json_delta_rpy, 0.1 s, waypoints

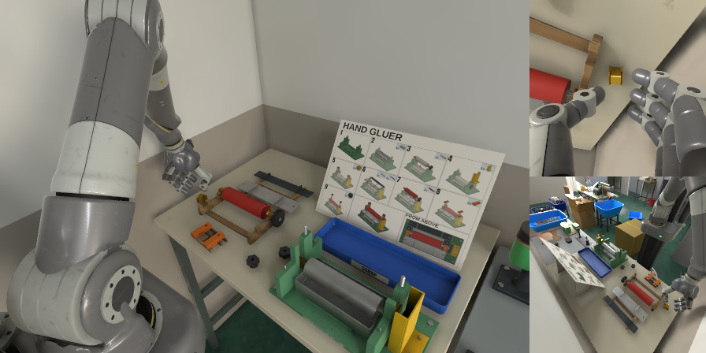R 538 389 934, 23 7 -97, -26 97 1, 34, tips 0 -30 176, 30 27 178, 0 28 178, -30 27 178. Base. Camera 16 -368 1518, 64 54 -55, 59 -80 -10

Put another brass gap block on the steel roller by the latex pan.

{"arm": {"position": {"x": 1.8, "y": -0.5, "z": -17.0}, "rotation": {"roll": 0.2, "pitch": -0.1, "yaw": -0.2}, "thumb": {"thumb_x": 0.0, "thumb_y": -0.3, "thumb_z": 0.5}, "index": {"index_x": 0.0, "index_y": 0.2, "index_z": 0.0}, "middle": {"middle_x": 0.0, "middle_y": -0.7, "middle_z": -0.8}, "ring": {"ring_x": 0.0, "ring_y": -0.1, "ring_z": -0.7}}}
